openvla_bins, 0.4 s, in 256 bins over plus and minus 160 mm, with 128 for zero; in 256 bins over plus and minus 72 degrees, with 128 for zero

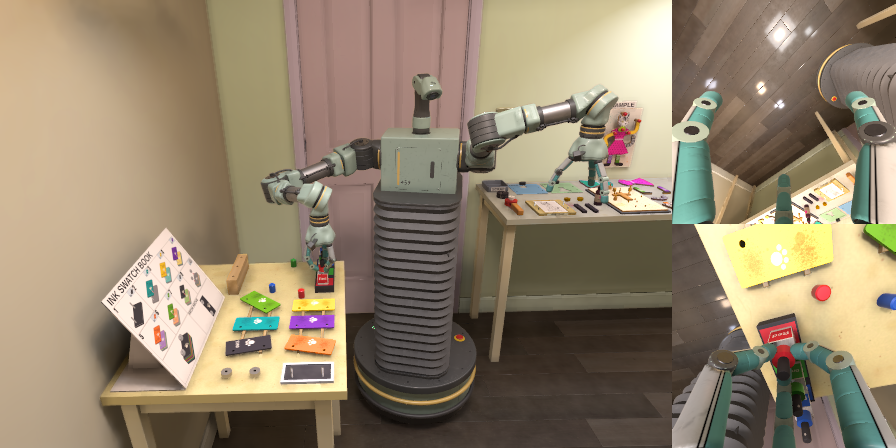R -44 135 1459, 4 92 40, -70 -26 66, 19, tips 0 -18 146, 15 8 146, -15 9 146. L 691 -98 1282, 4 92 39, -97 -7 25, 142, tips 0 82 147, 71 -41 147, -71 -41 147. Base. Camera 777, -4 -92 -39

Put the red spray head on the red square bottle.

128 128 128 131 207 161 7 128 128 128 128 128 128 128 127 128 128 128 128 128 128 128 255 128 128 128 128 128 128 128 128 128 128 128 128
